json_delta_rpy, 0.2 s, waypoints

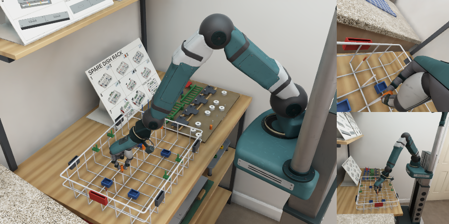R 488 352 108, 2 2 -100, 79 61 3, 1, tips 15 35 124, 16 56 125, 7 45 62. Base. Camera -190 963 998, 49 -65 -58, -79 -61 0

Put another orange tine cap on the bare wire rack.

{"arm": {"position": {"x": 0.2, "y": -0.1, "z": -3.5}, "grip": 0.00, "thumb": {"thumb_x": 0.8, "thumb_y": 7.1, "thumb_z": -1.9}, "index": {"index_x": 0.9, "index_y": -6.4, "index_z": -2.4}, "middle": {"middle_x": 0.0, "middle_y": 0.0, "middle_z": -0.2}}, "base": {"forward": 0.1, "left": 0.0, "turn_left": 0.0}}
